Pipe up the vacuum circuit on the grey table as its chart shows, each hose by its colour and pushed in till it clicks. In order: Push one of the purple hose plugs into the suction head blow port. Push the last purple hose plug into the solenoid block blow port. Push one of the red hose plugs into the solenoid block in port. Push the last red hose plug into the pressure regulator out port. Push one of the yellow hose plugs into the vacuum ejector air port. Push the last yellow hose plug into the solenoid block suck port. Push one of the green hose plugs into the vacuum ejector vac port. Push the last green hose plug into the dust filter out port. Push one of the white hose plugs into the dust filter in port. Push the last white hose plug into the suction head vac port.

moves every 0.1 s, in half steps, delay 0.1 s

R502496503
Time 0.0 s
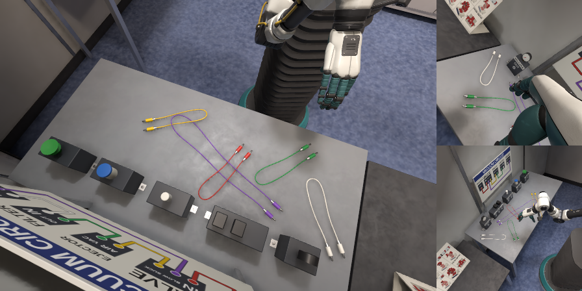C569 R572607339500600500503500400096t515488623i521606624m504606625r487607622l472604602e544619405

R502492503
R504480502e496482500
R503468501e497470502
R503466501e496466505
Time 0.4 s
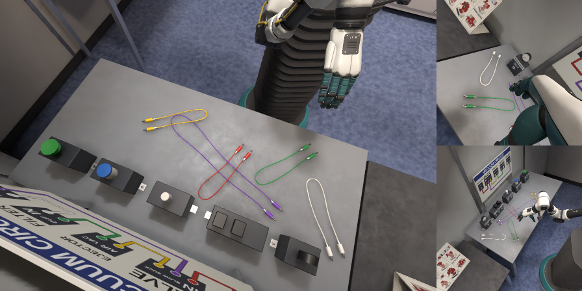C569 R572605339500600500503500400096t515488623i521606624m504606625r487607622l472604602e544619404

R502482503
R502496503
hold
hold
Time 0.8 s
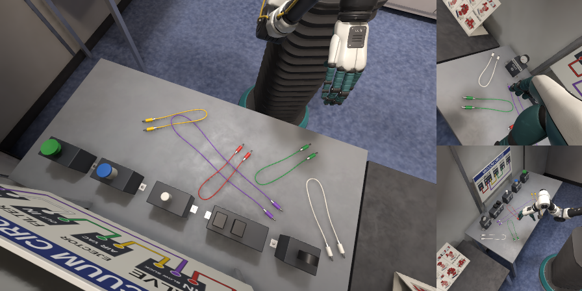C569 R572602339500600500503500400096t515488623i521606624m504606625r487607622l472604602e544614405

hold
hold
Rm500499500
Ri498500500m500488501r500494501l500499500
Ri496500500m500457488r500467498l502482507
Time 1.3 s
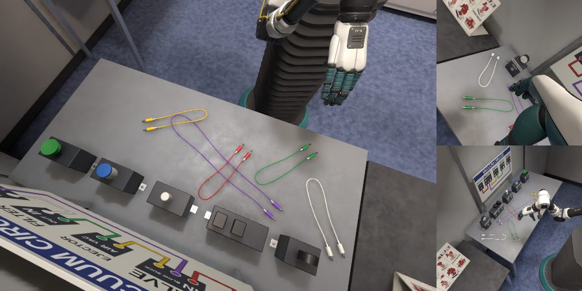C569 R572602339500600500503500400096t515488623i521606624m504606625r487607622l472604602e544614405

Ri495500500m502442464r502438474l505451500
Rm502456455r502445453l507438474
Ri498500500m502480465r503469452l505456455
Rl503484459
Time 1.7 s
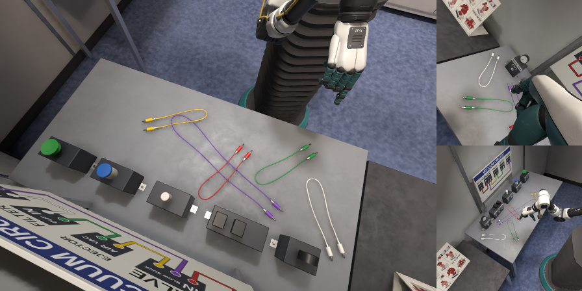C569 R572602339500600500503500400072t515488623i516604624m506546586r490542587l477544592e544614405

Rm500498493r500499491l500499479
Rm500500496l500500494
Rm500500497r501500498l501500498
R506496501499500498500
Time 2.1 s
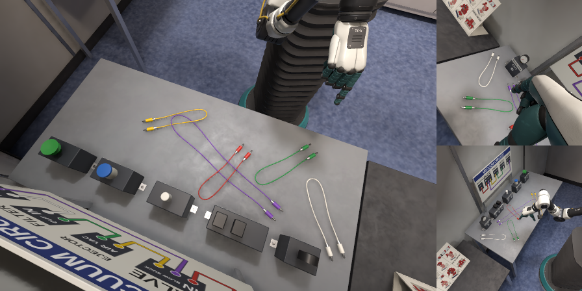C569 R572602339500600500503500400072t515488623i516605624m506544575r490540570l478538561e544614405

R510498501498500497500r500500498
R514498500497500492500r500500498
R521498499497500488500
R526496495496500483500r500500498
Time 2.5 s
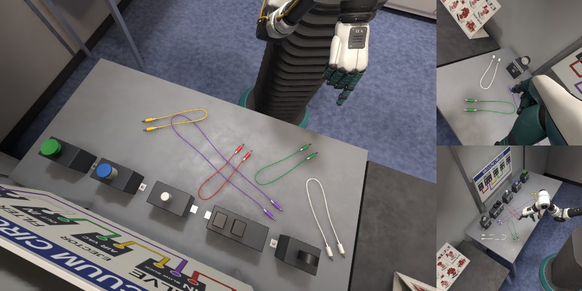C569 R574602338504600499503499400072t515488623i516605624m506543575r490540568l479539560e545615405

R531498497496498479500
R537496495495498474500r500501499
R541494497495500467500
R546490497497502462500
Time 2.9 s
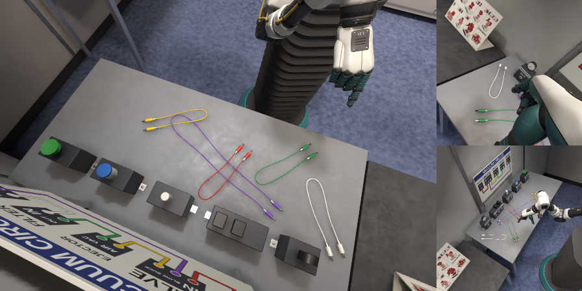C569 R580602337518598497503496400072t515488623i516605624m506543575r490540566l479539560e544616406

R549488499498502456500
R555482500500502452500
R554476503503502446500
R555470505506502439500
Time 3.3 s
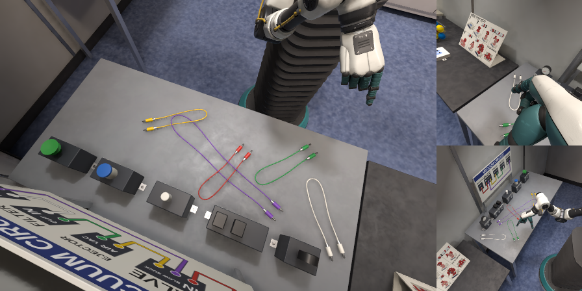C569 R591599337547588496501495400072t515488623i516605624m506543575r490540566l479539560e544617409

R551462505510504434500
R548452507514506426500
R540444507518508421500
R530438506524508415500
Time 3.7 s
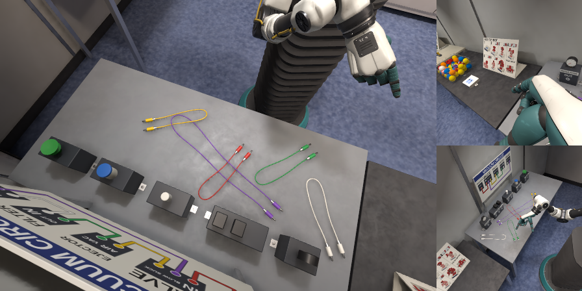C569 R602591338581559500497504400072t515488623i515605624m506543575r490540566l479539560e543619412

R519428504529508409500
R503422501537510402500
R484416494542510396500
R464418488545510390500
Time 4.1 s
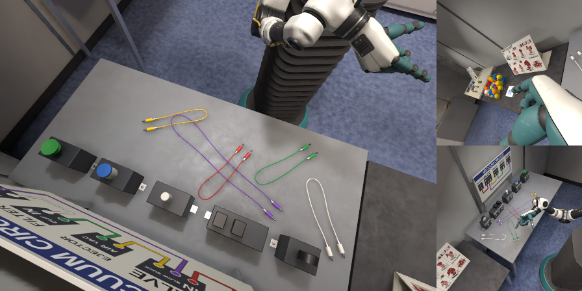C569 R605575338600502501500527404072t515488623i515605624m506543575r490540566l479539560e542622416

R444422484549508385500
R426434479551508384500
R412448474554506381500
R399466473553506380500
